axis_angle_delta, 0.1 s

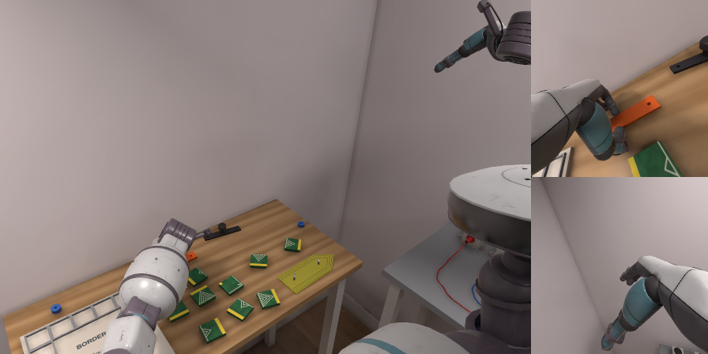R 573 -473 684, 79 -3 -61, 17 -95 27, 119, tips 21 -14 152, 30 130 154, 6 130 155. L 886 256 -2, 0 0 -100, -97 -22 0, 13, tips 24 -34 133, 27 -81 134, 8 -54 86. Base. Camera -47 459 911, 73 -44 -52, -50 -87 3

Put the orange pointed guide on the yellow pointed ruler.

right position: 0.1 0.0 0.0
left position: -0.1 0.0 -0.1; rotation: 0.17 0.94 -0.29 0.2; gripper: 0.0; thumb: 0.1 -0.9 -0.3; index: 0.1 0.8 -0.3; middle: 0.0 0.0 -0.3
base: 0.0 0.0 0.0
